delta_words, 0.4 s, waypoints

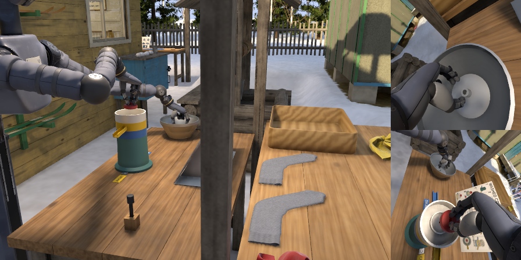R -280 313 1445, 0 100 0, 66 0 75, 7, tips 15 34 125, 24 55 126, 6 57 126, -10 43 56, -22 42 51. L -90 547 1869, 0 100 1, -97 0 -23, 39, tips 15 -20 124, 23 -74 125, 7 -74 126, -10 -40 66, -21 -39 60. Base. Camera 614, 0 29 96, 100 1 0

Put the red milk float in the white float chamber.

R left 2 down 12 away 3 tipaway 0 close 7t500509498i499496499m500495498r500500500l500500500 L near 1 close 1t500500500i500500500r500500500l500500500 B500500500
